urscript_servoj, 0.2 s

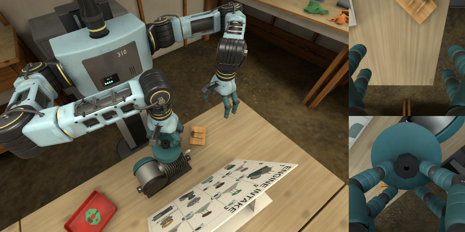R joints 102 13 -87 90 101 -95 -147, 433 19 232, 0 0 -100, -71 -70 -1, 28, tips 18 -22 131, 19 22 131, -19 19 131, -19 -20 131. L joints 105 68 -92 118 100 -97 50, 410 267 215, 0 0 -100, -100 0 0, 100, tips 19 58 131, 19 -58 131, -19 -58 131, -19 58 131. Torso joints 654. Base. Camera 706 -87 723, -54 28 -79, 54 84 -7
servoj([1.7742, 0.2355, -1.5203, 1.5747, 1.7655, -1.6602, -2.5645]) # right
rq_move(191) # right
set_thumb([0.018, -0.022, 0.131]) # right
set_index([0.019, 0.022, 0.131]) # right
set_middle([-0.019, 0.019, 0.131]) # right
set_ring([-0.019, -0.020, 0.131]) # right
servoj([1.8257, 1.1891, -1.6125, 2.0593, 1.7471, -1.6983, 0.8762]) # left
rq_move(27) # left
set_thumb([0.019, 0.058, 0.131]) # left
set_index([0.019, -0.058, 0.131]) # left
set_middle([-0.019, -0.058, 0.131]) # left
set_ring([-0.019, 0.058, 0.131]) # left
set_torso([0.654])
set_base([0.000, 0.000, 0.0000])

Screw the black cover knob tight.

servoj([1.8088, 0.2068, -1.5642, 1.5165, 1.7956, -1.6345, -1.9984]) # right
rq_move(232) # right
set_thumb([0.019, -0.001, 0.122]) # right
set_index([0.019, -0.008, 0.116]) # right
set_middle([-0.019, -0.009, 0.116]) # right
set_ring([-0.019, 0.007, 0.117]) # right
servoj([1.8272, 1.1879, -1.6115, 2.0576, 1.7487, -1.7003, 0.8759]) # left
set_thumb([0.019, 0.059, 0.131]) # left
set_index([0.019, -0.059, 0.131]) # left
set_middle([-0.019, -0.059, 0.131]) # left
set_ring([-0.019, 0.059, 0.131]) # left
set_torso([0.653])
